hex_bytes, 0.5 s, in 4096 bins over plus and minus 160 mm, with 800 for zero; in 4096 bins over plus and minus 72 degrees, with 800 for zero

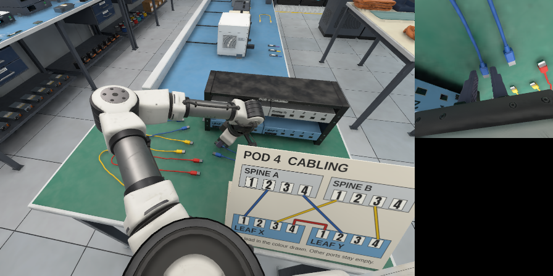R 57 565 451, -34 91 23, -56 0 -83, 24. Base. Head -10 50. Camera 590, 0 77 64, 100 0 0

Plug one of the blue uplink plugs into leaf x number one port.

835805872800800800FFF800800800800800
